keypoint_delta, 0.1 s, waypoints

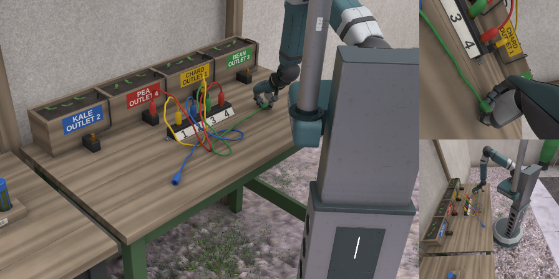R 223 916 1705, 20 94 28, -77 -2 64, 20, tips 15 29 125, 21 64 126, 4 63 126. Base. Camera 1783, 1 53 85, 100 -1 0

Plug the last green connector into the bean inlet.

R501501500492500506509501492t501510497i500493498m500495498 B500500500
